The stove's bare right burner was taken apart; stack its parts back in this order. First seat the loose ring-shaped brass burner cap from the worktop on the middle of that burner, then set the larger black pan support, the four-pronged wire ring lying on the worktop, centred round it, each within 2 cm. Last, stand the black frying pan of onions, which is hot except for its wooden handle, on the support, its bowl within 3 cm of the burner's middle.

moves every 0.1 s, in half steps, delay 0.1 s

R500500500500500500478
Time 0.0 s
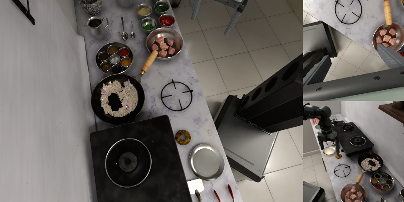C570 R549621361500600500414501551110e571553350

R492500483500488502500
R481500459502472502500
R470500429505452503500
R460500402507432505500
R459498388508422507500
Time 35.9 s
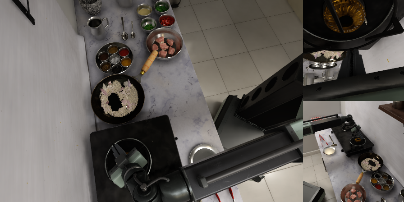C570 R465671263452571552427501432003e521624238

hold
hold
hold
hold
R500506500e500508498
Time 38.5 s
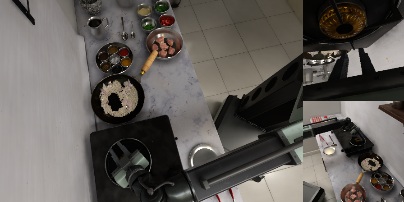C570 R465673266443559557427495432026e525634237

R475468612473514545500
R479482621463514545500
R487488621454514543538
R496492622448516544500
R502494622442518543500
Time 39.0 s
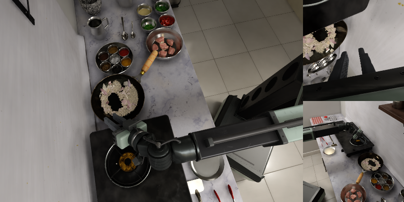C570 R459665295429548552429449451026e530633265

R509494617436520545500
R518492611434522543500
R524490601431524542500
R528490592429524540500
R531490579428524536500
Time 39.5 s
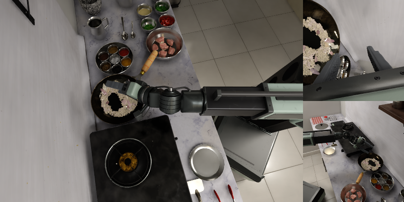C570 R462664325419545538454412508064e540633300

R532490571428524534500
R532490563425524533500
R533490556425524531500
R533488550426524528500
R534488546424524529500
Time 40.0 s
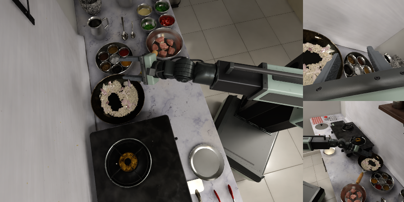C570 R470661344413542526490433573064e552633322

R535488539424524527500
R534488536424522525500
R534488534421520523500
R536486533421520523500
R540484532423520521500
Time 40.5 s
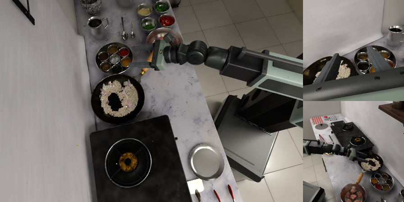C570 R479658355408537517518500598064e564633336

R541484530420518519500
R545482529420516519500
R549478528418514520500
R553476525418512518500
R556474523422508517500
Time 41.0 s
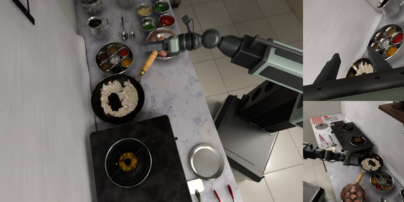C570 R491653363405529507527570566064e577633348

R553474517434504514500
R544476513447502511500
R531482510465502508500
R522488506478500505500
R511494502488500503500
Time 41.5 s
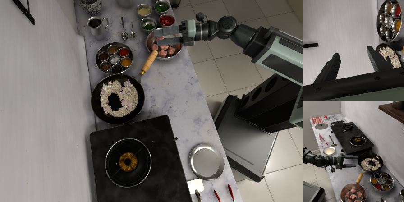C570 R504647368402520497520597515064e590633356

hold
hold
hold
R500506500e500506500
R500516500e500518500
R500528500e500528500
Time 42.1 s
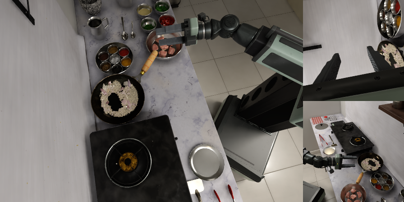C570 R505646368402519496519598510064e591634357

R500538500e500536500
R500546500e498542500
R500556500e498544500
R500556500e498544500
R500550498e498544500
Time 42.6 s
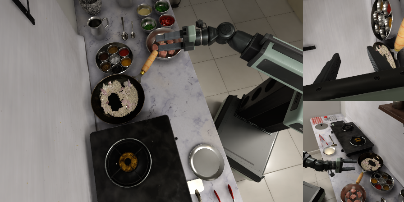C570 R505657368402520496520598510064e591644357

R500550498e498544500
R500548500e498544500
R500546500501500504500e500544500
R500550500e498544500
R500550500e498544500
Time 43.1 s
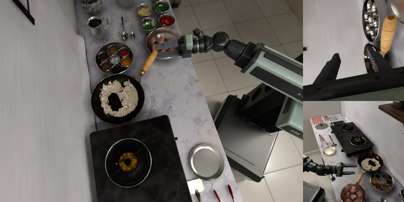C570 R505670368402520497520597511064e591656357

R500548500e498544500
R500548500e498544500
R500550500e498544500
R500550500e498544500
R500548500e498544500
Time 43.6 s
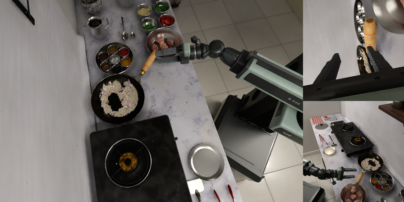C570 R505682368402520497520597511064e591669357

R500548500e498544500
R500548500e498544500
R500542500e500544500
R500532500e500540500
R500520500e500526500
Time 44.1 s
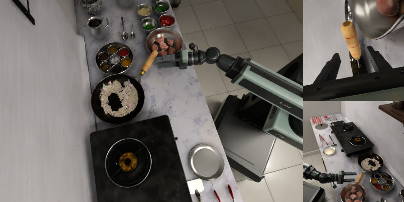C570 R505695368402520497519598511064e591681357

R500508500
hold
hold
hold
R481500498
R461502498500502500492
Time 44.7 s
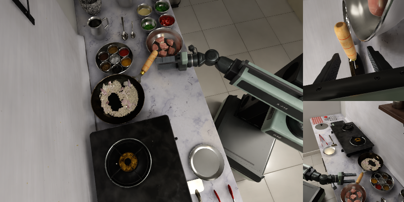C570 R505697368402519497518598511064e591684357

R448502497
R448502497502502500482
R454502498
R462502496500502500496
R475500499500502500500
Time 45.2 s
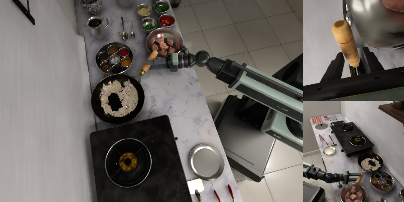C570 R493698367402520498519597511046e580684357

R485500499
R494500499
hold
R500500500500500500484
hold
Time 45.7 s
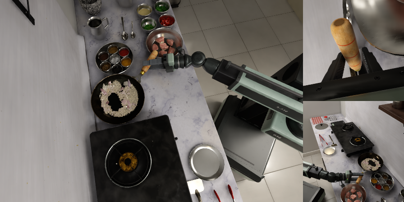C570 R489698367402520499520597511042e576684356

R502500498
R507500492500498500500
R515500484498496500500
R527500474498494500500
R533500464496492501500
